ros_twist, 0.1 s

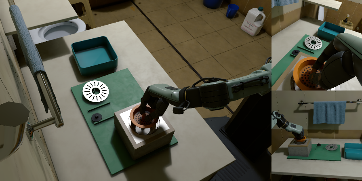R 584 -204 146, 41 -10 -91, -10 -99 6, 0, tips 19 43 149, 21 71 151, 8 52 81, -13 50 71. Camera 925 119 856, -41 -47 -78, -80 60 6

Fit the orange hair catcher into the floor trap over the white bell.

twist: {linear: {x: 0.006, y: 0.008, z: -0.079}, angular: {x: -0.11, y: -0.03, z: 0.01}}
gripper: {position: 0.000}
thumb: {thumb_x: 0.000, thumb_y: 0.000, thumb_z: 0.000}
index: {index_x: 0.000, index_y: 0.000, index_z: 0.000}
middle: {middle_x: 0.000, middle_y: 0.000, middle_z: 0.000}
ring: {ring_x: 0.000, ring_y: 0.000, ring_z: 0.000}
